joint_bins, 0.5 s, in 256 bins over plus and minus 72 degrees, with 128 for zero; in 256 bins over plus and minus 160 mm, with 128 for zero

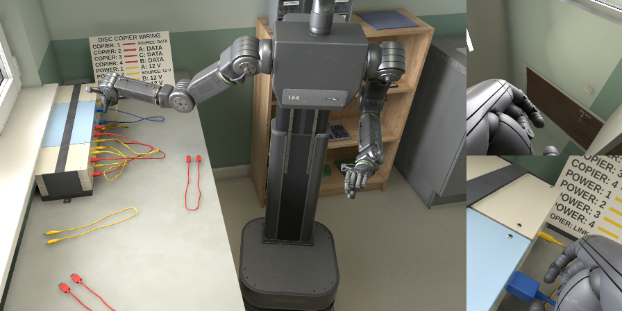R joints -22 40 108 52 -18 -68 75, -169 -796 880, 7 -27 -96, -98 -22 -1, 13, tips 14 22 91, 14 57 91, 6 36 59, -9 34 54, -18 34 48. L joints -44 7 -5 128 -54 23 42, 335 105 933, 82 -27 -50, -37 40 -84, 13, tips 14 -22 91, 14 -57 91, 5 -37 62, -9 -34 56, -18 -33 50. Torso joints 785. Base. Camera 1250 -182 1783, -79 -5 -62, -7 100 1

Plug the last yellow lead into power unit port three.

129 117 131 160 132 109 117 42 128 130 127 128 126 128 128 128 129 128 128 128 128 128 129 128 128 128 128 128 128 128 42 128 128 128 128 128 128 128 128 128 128 128 128 128 128 128 128 128 128 128
